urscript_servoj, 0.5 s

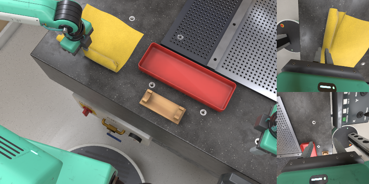R joints 111 98 -80 126 -73 116 -47, 330 -490 1053, 0 0 -100, -98 18 0, 70. L joints 101 33 -103 113 -85 80 -25, 506 95 896, 1 -1 -100, 97 -25 1, 13. Torso joints 545. Camera 118 -231 1788, 31 10 -94, 28 -96 -1
servoj([1.9330, 1.7019, -1.3985, 2.2049, -1.2796, 2.0226, -0.8240]) # right
rq_move(93) # right
servoj([1.7610, 0.5778, -1.7907, 1.9780, -1.4782, 1.3933, -0.4431]) # left
rq_move(225) # left
set_torso([0.545])

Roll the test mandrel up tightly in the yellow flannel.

servoj([1.9323, 1.7003, -1.3993, 2.2034, -1.2803, 2.0221, -0.8242]) # right
servoj([1.7400, 0.5637, -1.8003, 1.9493, -1.4861, 1.3888, -0.4487]) # left
